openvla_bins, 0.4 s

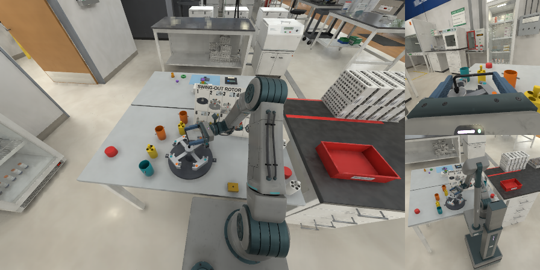R -71 5 702, -95 24 -20, -31 -72 62, 93. Base. Head 6 50. Camera 689, 0 -64 -76

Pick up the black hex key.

127 130 129 128 128 128 193 128 128 128 128 128
